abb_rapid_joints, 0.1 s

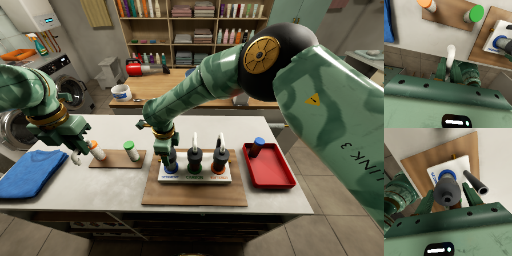R joints 116 -23 -142 71 156 -56 173, 438 92 132, 1 0 -100, 100 -8 1, 68. L joints 104 73 -98 121 128 -109 83, 378 335 238, 0 0 -100, -1 -100 0, 11. Torso joints 410. Base. Head 0 45. Camera 124 1 589, 71 0 -71, 1 -100 0
T_ROB_R: MoveAbsJ [116.1,-22.6,-141.7,71.5,156.1,-56.0,172.6], vmax, fine, tool0;
T_ROB_R: g_MoveTo 68.2;
T_ROB_L: MoveAbsJ [103.8,72.6,-98.0,121.4,128.1,-109.0,83.0], vmax, fine, tool0;
T_ROB_L: g_MoveTo 11.3;
Set_torso [409.6];
Set_base [0.0,0.0,0.0];
Set_head [0.4,45.0];

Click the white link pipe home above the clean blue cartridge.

T_ROB_R: MoveAbsJ [115.9,-22.5,-141.5,71.5,155.9,-56.2,172.1], vmax, fine, tool0;
T_ROB_L: g_MoveTo 0.0;
Set_head [0.3,45.1];
